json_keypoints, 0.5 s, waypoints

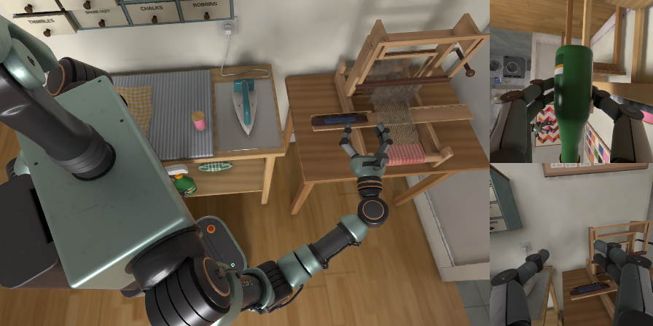R 642 -114 1206, 60 80 8, 80 -59 -7, 67, tips 0 -43 145, 12 41 147, -12 42 147. L 139 190 819, 88 -30 -38, 32 95 -1, 45, tips 0 33 146, 12 -29 146, -12 -29 146. Camera 150 -283 1866, 22 36 -91, 84 -55 -2
{"right": {"points": [570.2, -209.8, 1196.7, 606.9, -88.1, 1209.0, 676.9, -140.0, 1203.1], "thumb": [0.0, -42.8, 145.0], "index": [11.5, 41.4, 146.5], "middle": [-11.5, 41.9, 146.6]}, "left": {"points": [33.5, 226.3, 863.7, 149.2, 221.0, 818.4, 128.5, 159.9, 818.8], "thumb": [0.0, 32.8, 145.7], "index": [11.5, -29.0, 145.9], "middle": [-11.5, -28.7, 145.9]}}

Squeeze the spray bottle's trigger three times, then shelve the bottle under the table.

{"right": {"points": [571.3, -210.7, 1195.9, 608.3, -89.2, 1208.2, 677.8, -140.7, 1202.1], "thumb": [0.0, -42.5, 145.0], "index": [11.5, 41.0, 146.5], "middle": [-11.5, 41.7, 146.6]}, "left": {"points": [34.8, 225.1, 863.4, 147.9, 212.4, 818.2, 132.0, 165.6, 818.5], "thumb": [0.0, 8.8, 139.2], "index": [11.5, -10.2, 140.5], "middle": [-11.5, -8.7, 139.5]}}
